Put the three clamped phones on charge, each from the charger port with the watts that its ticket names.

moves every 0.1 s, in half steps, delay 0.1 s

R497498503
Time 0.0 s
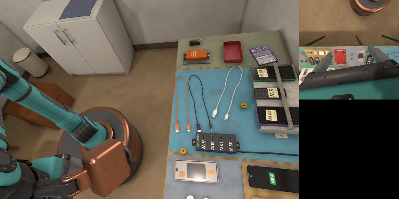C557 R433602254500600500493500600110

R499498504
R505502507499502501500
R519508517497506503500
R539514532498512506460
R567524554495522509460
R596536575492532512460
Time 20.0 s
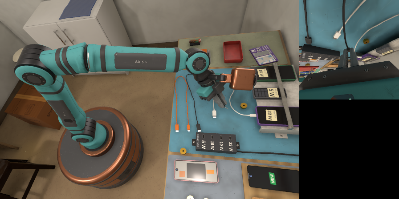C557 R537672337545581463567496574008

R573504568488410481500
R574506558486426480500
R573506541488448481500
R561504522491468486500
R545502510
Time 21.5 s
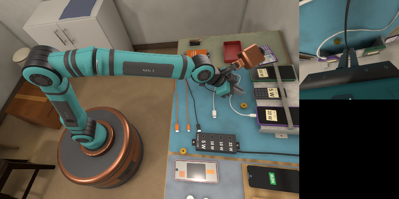C557 R557673349570571490515499599008

R511498494499500499500
R516496491
R522496490498500496500
R525498493
R527498494
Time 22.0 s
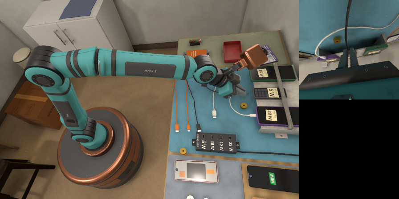C557 R559673348570571490515500599008

R525496496
R520496496
R515498498
hold
hold
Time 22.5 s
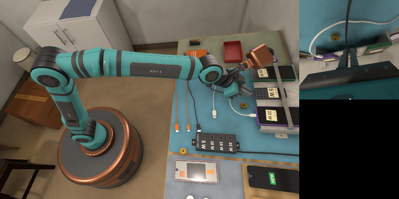C557 R564673347571570489515500599008

hold
R508498500
R513498498
R515498498
R518498498
R518500498500500497500
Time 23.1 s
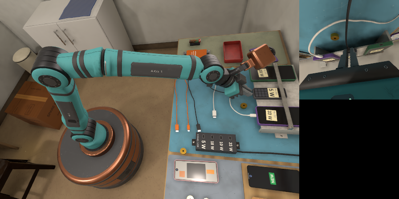C557 R564673347570571489515500599008

R511498499
R506498500
R500498500
R497498500
R494498500
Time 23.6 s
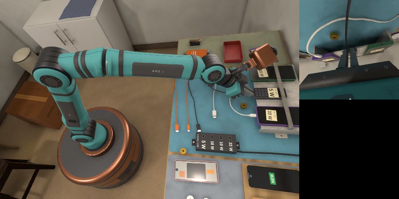C557 R565673346570571489515500599008

hold
hold
hold
R494498500500500500516
hold
hold
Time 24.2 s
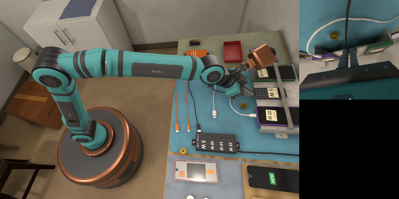C557 R565673346571570489515500599008

hold
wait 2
R494492500500502500500
R487486502
R470474500501506501500
R450466499506510502500
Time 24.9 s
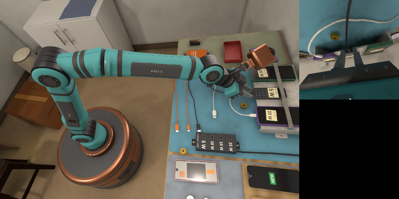C557 R564673347571570489516500599024

R418462486512526508500
R392464474516542515500
R376476462518560519500
R371486455518574522500
R373498454514584520500
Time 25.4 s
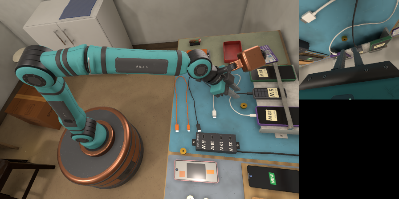C557 R551667344565574483531494595024

R375502453508590518500
R378504453501592514500
R381506453494592510500
R384508456488590505500
R386510457482586502500
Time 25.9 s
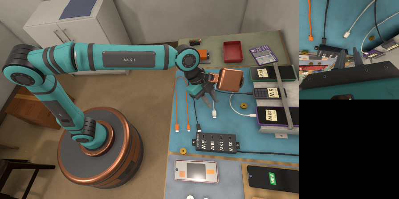C557 R526667335539583459579494561024

R391516460477578499500
R400522459474568499500
R420530464477554501500
R440534471480540504500
R465532479488526505500
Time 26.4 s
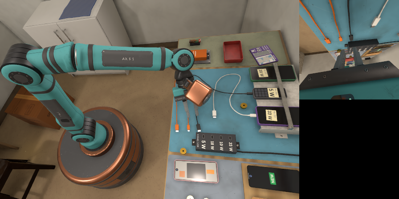C557 R503671326507575434600497508024

R481524488490516505500
R491514495
hold
R499500499
hold
